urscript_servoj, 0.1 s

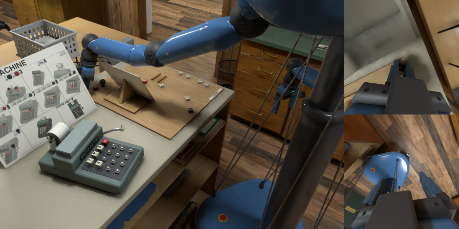R joints -1 -37 131 0 -94 1, 210 -214 770, 0 0 -100, 0 -100 0, 94. L joints 33 52 38 -11 -80 48, 613 616 871, 4 26 -97, 99 -17 0, 18. Torso joints 655. Base. Camera -570 818 1636, 69 -38 -62, -46 -89 3
servoj([-0.0100, -0.6492, 2.2914, -0.0012, -1.6430, 0.0088]) # right
rq_move(0) # right
servoj([0.5789, 0.9042, 0.6669, -0.1978, -1.3939, 0.8382]) # left
rq_move(206) # left
set_torso([0.655])
set_base([0.000, 0.000, 0.0000])

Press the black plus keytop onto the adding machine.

servoj([-0.0090, -0.6483, 2.2904, -0.0010, -1.6432, 0.0078]) # right
servoj([0.5697, 0.9544, 0.6311, -0.1977, -1.4087, 0.8356]) # left
rq_move(255) # left
set_base([0.000, 0.000, -0.0002])
